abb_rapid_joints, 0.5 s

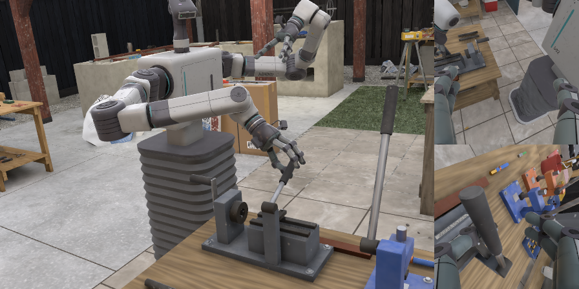R joints 76 68 -70 104 -130 61 -112, 646 -352 263, 74 -10 -67, 59 -40 71, 55, tips 0 -39 146, 12 33 147, -12 33 147. L joints 78 40 -46 100 -53 92 -136, 380 58 514, -31 -72 -62, -92 40 -1, 126, tips 0 75 145, 12 -74 147, -12 -74 147. Torso joints 347. Camera 1112 -1354 704, -55 77 -31, 83 56 -9
T_ROB_R: MoveAbsJ [75.9,68.0,-70.1,104.4,-129.7,61.4,-111.7], vmax, fine, tool0;
T_ROB_R: g_MoveTo 55.2;
T_ROB_R: Set_thumb [0.0,-39.4,146.1];
T_ROB_R: Set_index [11.5,33.0,146.6];
T_ROB_R: Set_middle [-11.5,33.0,146.6];
T_ROB_L: MoveAbsJ [78.2,40.3,-45.9,99.9,-53.5,92.4,-135.5], vmax, fine, tool0;
T_ROB_L: g_MoveTo 126.1;
T_ROB_L: Set_thumb [0.0,75.2,145.4];
T_ROB_L: Set_index [11.5,-74.1,146.5];
T_ROB_L: Set_middle [-11.5,-74.1,146.5];
Set_torso [347.2];

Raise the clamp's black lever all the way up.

T_ROB_R: MoveAbsJ [74.4,75.0,-64.9,99.1,-111.4,53.3,-109.7], vmax, fine, tool0;
T_ROB_R: g_MoveTo 39.6;
T_ROB_R: Set_thumb [0.0,-30.0,145.1];
T_ROB_R: Set_index [11.5,33.3,146.6];
T_ROB_R: Set_middle [-11.5,33.3,146.6];
T_ROB_L: MoveAbsJ [78.2,40.2,-46.0,99.7,-53.6,92.4,-135.6], vmax, fine, tool0;
